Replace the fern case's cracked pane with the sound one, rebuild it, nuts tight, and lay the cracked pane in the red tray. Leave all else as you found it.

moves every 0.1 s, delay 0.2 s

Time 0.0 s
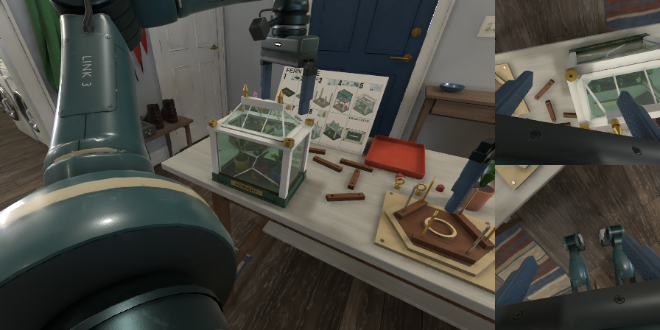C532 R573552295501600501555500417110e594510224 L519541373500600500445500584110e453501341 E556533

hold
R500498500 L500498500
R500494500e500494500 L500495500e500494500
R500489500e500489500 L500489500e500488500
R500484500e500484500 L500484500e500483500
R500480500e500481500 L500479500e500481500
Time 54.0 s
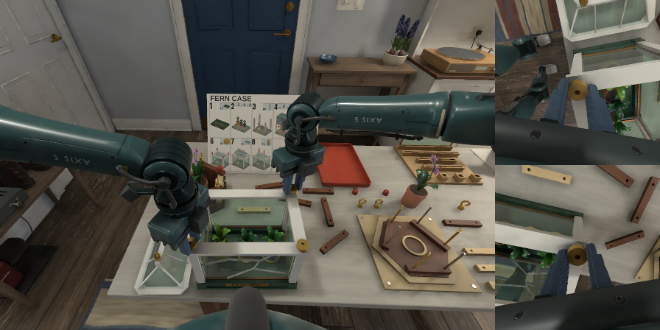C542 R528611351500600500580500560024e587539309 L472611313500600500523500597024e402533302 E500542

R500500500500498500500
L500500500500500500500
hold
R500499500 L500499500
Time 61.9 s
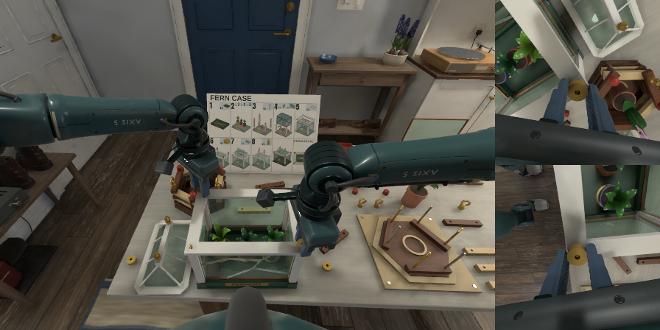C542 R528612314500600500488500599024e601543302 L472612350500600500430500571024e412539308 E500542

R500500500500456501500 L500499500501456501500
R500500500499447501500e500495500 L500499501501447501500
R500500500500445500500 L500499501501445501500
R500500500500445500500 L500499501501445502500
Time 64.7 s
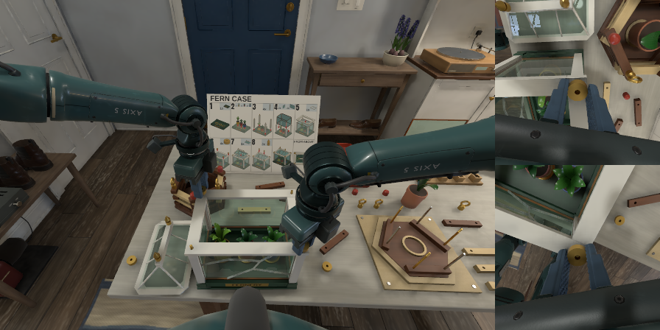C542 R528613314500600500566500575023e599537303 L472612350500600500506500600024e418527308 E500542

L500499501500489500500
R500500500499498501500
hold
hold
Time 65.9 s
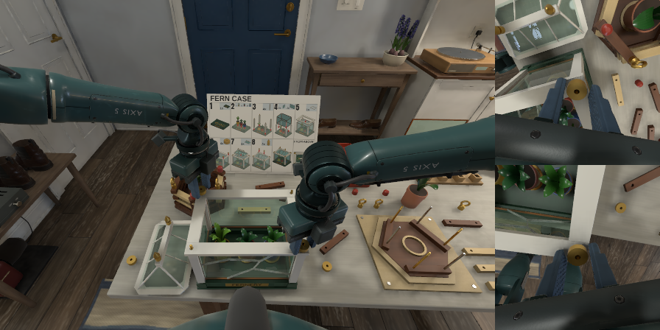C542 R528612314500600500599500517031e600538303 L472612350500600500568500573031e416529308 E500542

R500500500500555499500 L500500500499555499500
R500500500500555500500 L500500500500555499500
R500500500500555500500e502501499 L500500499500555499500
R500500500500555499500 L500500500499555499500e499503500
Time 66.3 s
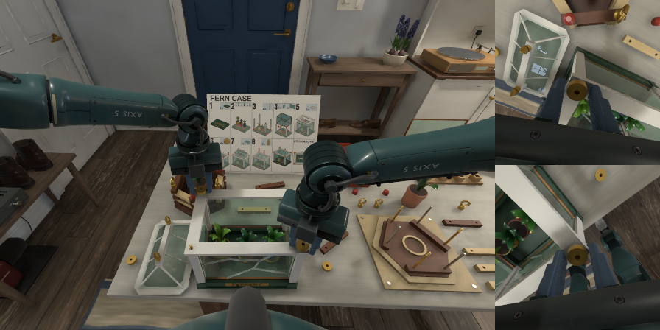C542 R528612314500600500579500439031e600539302 L472612350500600500600500499031e415532308 E500542

R500500500500555499500 L500500500499555499500
R500500500500555499500 L500501500499555499500
R500500500500555499500 L500501500499555499500
R500500501501555500500e499499500 L500500500499555499500
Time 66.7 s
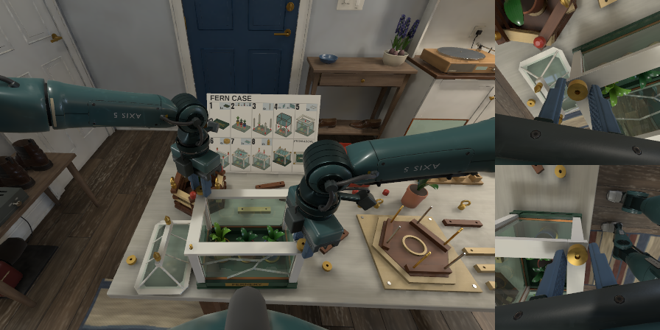C542 R528612314500600500518500402031e600539303 L472612350500600500574500432031e414533308 E500542

R500500500501555500500 L500500500499554499500
R500500500500555500500 L500500500499554499500
R500500500500555499500 L500500500499555499500
R500500500500555499500e500501500 L500500500499555499500e500501500
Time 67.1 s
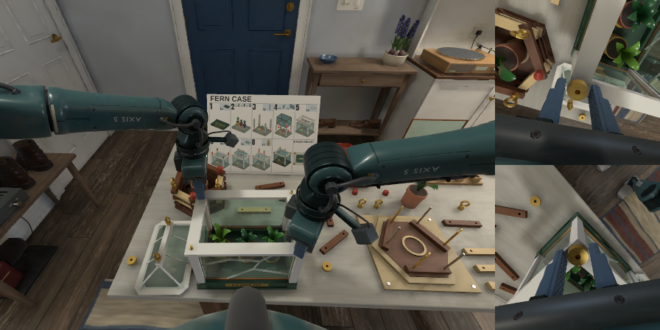C542 R528613314500600500431500427031e600541302 L472613350500600500490500401031e413537308 E500542

R500500500500554499500 L500500500499555499500
R500500500500554500500 L500500500499555499500
R500500500500555500500 L500500500499555499500
R500500500500555499500e501501500 L500500500499555499500
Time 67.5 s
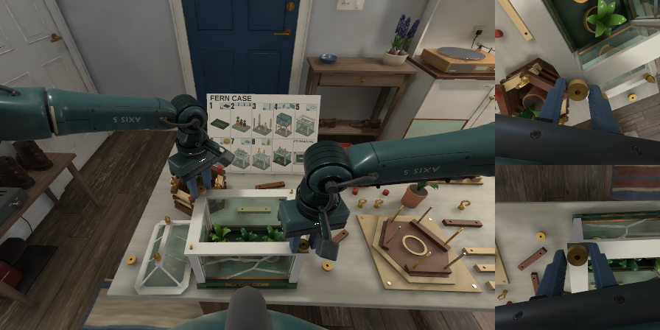C542 R528612314500600500400500502031e601541302 L472612350500600500419500441031e413537308 E500542

R500500500500555499500 L500500500499555499500
R500500500500548499492 L500500500500548499492
R500500500500509500500e500499500 L500500500500509500500e499497499
R500500500500467501500 L500500500500467501492
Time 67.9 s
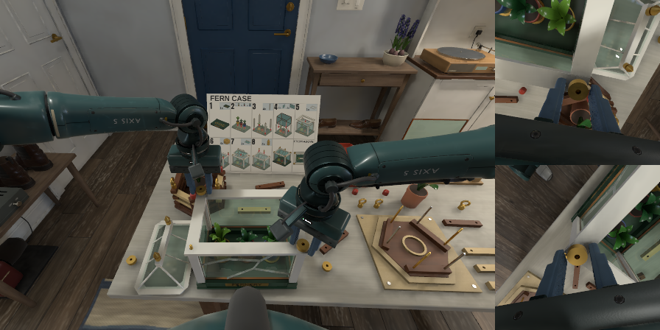C542 R528612314500600500433500574031e601543302 L472612350500600500402500519029e412539308 E500542

R500500500500448501492 L500500500501448501500
R500500500500445500500 L500500500501445501500
R499500500500445500492e499496501 L500500500501445501500
R500500500500445501500 L500500500501445501492e503494501
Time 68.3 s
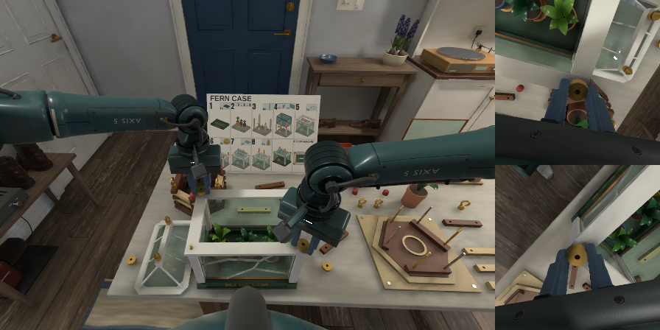C542 R528613314500600500407500537024e601542302 L472612350500600500404500474023e413538308 E500542

R500500500500445501500 L500500500501445501500
R500500500500445501500 L499500501501445502500
R500500500499445501500 L499500501501445502500
R500500500499445501500e499497500 L499500500501445502500
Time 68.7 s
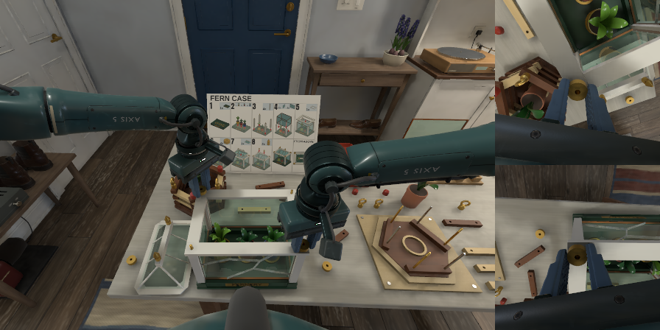C542 R528613314500600500410500456024e600541302 L472612350501600500455500411022e413536308 E500542

R500500500500445501500 L500500500501445501500e502494500
R500500499500445501500 L500500500501445501500
R500500500499445501500 L500500501501445502500
R500500500499445501500 L499499501501445502500
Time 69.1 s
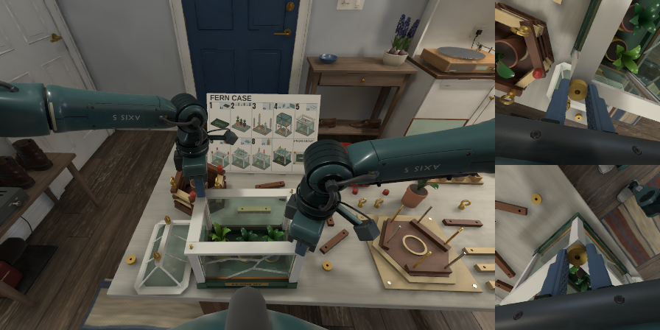C542 R528612314500600501462501407024e600539303 L472612350500600500526500403022e414534308 E500542

R500500500499445500500e498497501 L499499500501445502500
R500500500500445500500 L499499500502445502500
R500500500500445500500 L500499500502445502500
R500500500500445501500 L500499501501445502500e504491500
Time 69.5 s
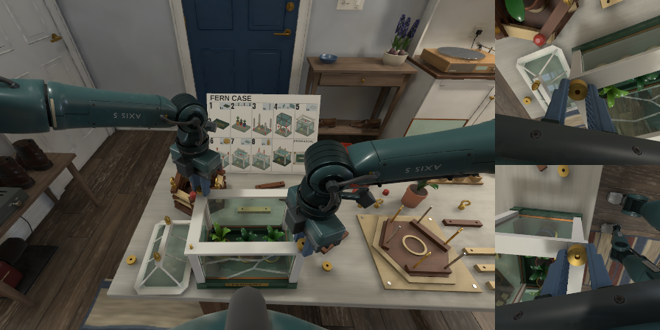C542 R528612314500600500552500415024e600538303 L472612350500600499593499463022e414533308 E500542

R500500500500445501500 L500499501501445502500
R500500500500445500500e498496501 L499499501501444502500
R500500500500445500500 L499499500501445502500
R500500500499445501500 L499499500501445502500
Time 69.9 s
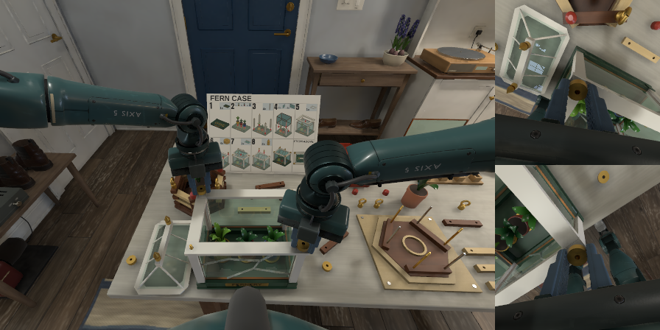C542 R528612314500600500596500471024e600538303 L472612350501600500594500535022e415531308 E500542

R500500500499445501500 L500499500501445502500
R500500500500445501500e499496500 L500499500501445502500
R499500500500445501500 L500499500501445501500e506491500
R499500500500448501500 L500499500501449501500
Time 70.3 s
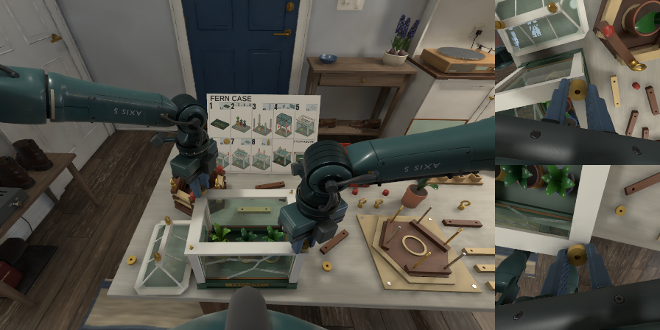C542 R528612314500600500580500560024e599537303 L472612350500600500527500596022e417528308 E500542

R500500500500468501500 L500499501500468501500
R500500500500489500500 L500499501500488500500
hold
hold
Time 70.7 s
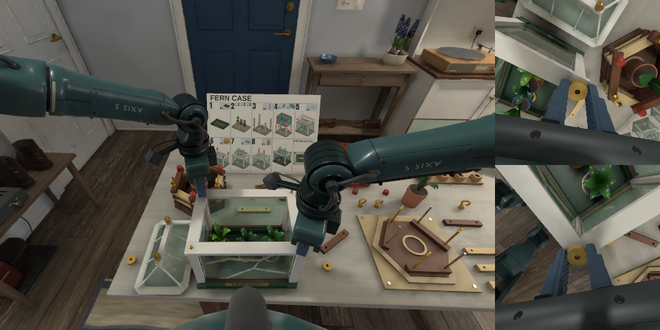C542 R528612314500600500534500594024e599536303 L472612350500600499470501595022e419525308 E500542

L500499500
hold
hold
L500498500
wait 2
R500500499500504500510 L501498500500504500510
R500500499500523500507 L501498500500523500508
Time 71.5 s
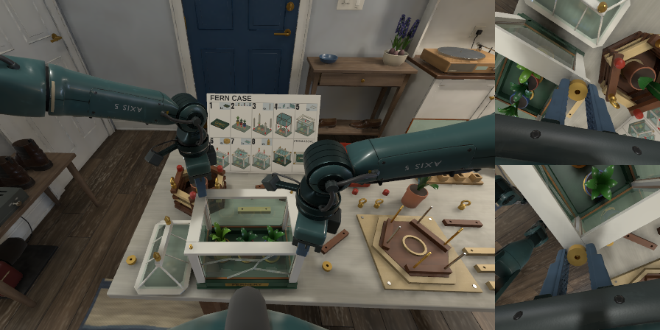C542 R528612314500600500532500595024e599536303 L472612350500600499468501595022e418525308 E500542

R500500500500543500500 L500499500500544500500
R500500500500553500500e499500500 L499501499499554500500
R500500500500555499500 L500501499499555499500
R500500500500555499500 L500501500499555499500
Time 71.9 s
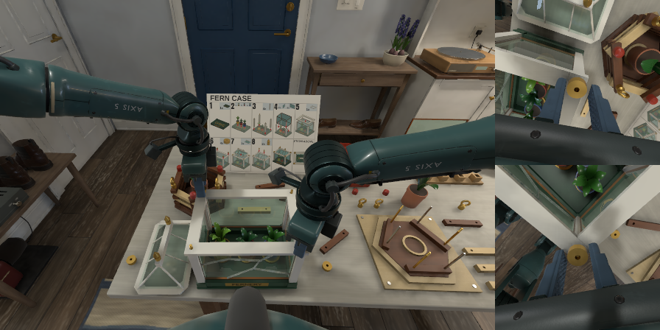C542 R528612314500600500570500572031e599537303 L472611350500600500512500599030e417527308 E500542

R500500500500555500500 L500501500499555499500
R500500500500555500500e501501499 L500501500499555499500e498503500
R500500500500555500500 L500500499499555499500
R500500500500555500500 L500499500499555499500
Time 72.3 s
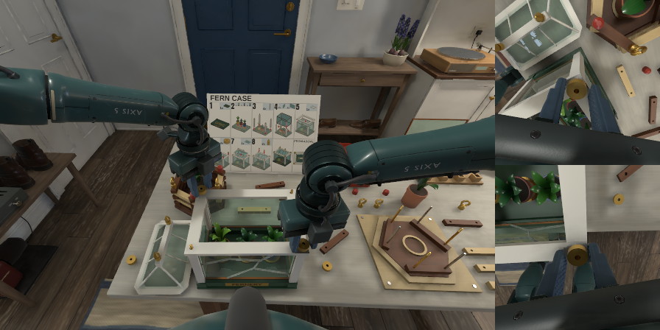C542 R528612314500600500600500497031e600538303 L472611350500600500582500558030e416530308 E500542

R500500500500555500500e499500500 L500500500499555499500
R500500500500555499500 L500501500500555499500
R500500500500555499500 L500501500500555499500
R500500500500555500500 L500500500499555499500
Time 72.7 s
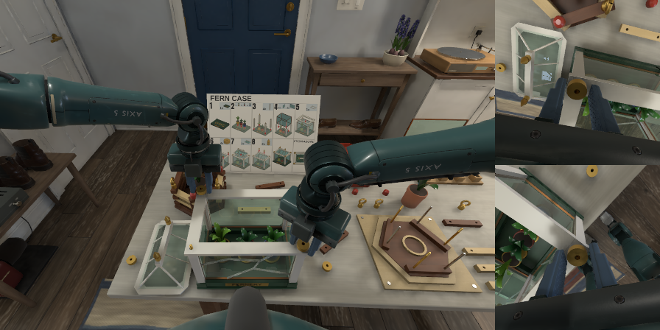C542 R528612314500600500565500424031e600538303 L472612350500600500598500478030e415533308 E500542

R500500500500555500500 L500500500499555499500
R500500500500555499500e500500500 L500500500499555499500e499502500
R500500500500555499500 L500500500499555499500
R500500500500555499500 L500500500499555499500
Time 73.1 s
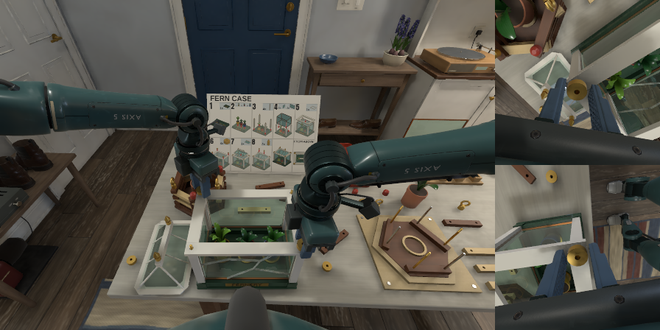C542 R528612314500600500487500401031e600540302 L472612350500600500549500413030e414535308 E500542

R500500500500555500500e502501499 L500500500499554499500
R500500500500555500500 L500500500499555499500
R500500500500555499500 L500500500499555499500
R500500500500555499500 L500500500499555499500e500501500
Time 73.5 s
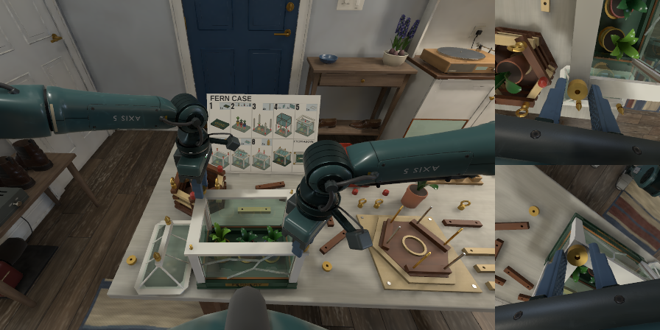C542 R528612314500600500424500435031e600540302 L472611350500600500479500402030e413536308 E500542

R500500500500555499500 L500500500499555499500
R500500500500555499500e501499500 L500500500499555499500
R500500500500555499500 L500501500499555499500
R500500500500555499500 L500500500499555499500
